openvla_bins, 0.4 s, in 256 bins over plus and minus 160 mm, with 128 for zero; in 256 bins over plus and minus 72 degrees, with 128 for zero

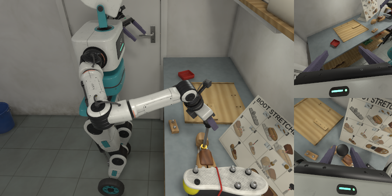R 272 105 891, 53 50 69, 45 53 -72, 60. L -53 -441 1451, 74 67 5, -47 56 -68, 128. Base. Camera 843, -4 -80 -60

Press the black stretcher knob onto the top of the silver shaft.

127 126 125 128 128 128 120 128 128 128 128 128 128 255 128 128 128
